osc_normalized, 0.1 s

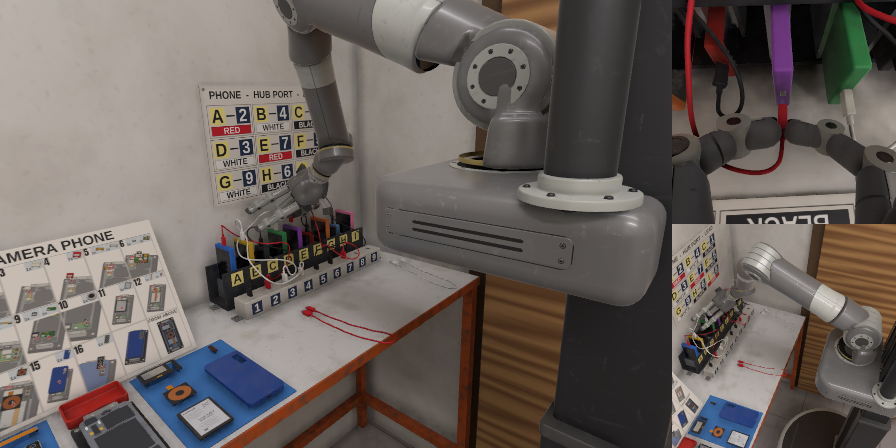R 768 -203 967, 69 3 -72, 4 100 8, 1, tips 0 -15 157, 30 126 155, 0 10 159, -30 126 155. Base. Camera -153 535 1267, 68 -68 -27, -72 -70 -4

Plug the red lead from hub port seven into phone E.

[0.001, 0.000, -0.011, 0.000, 0.000, 0.000, 1.00, 0.000, 0.000, 0.000, 0.000, 0.000, 0.000, 0.000, 0.000, 0.000, 0.000, 0.000, 0.000, 0.000, 0.000, 0.000]
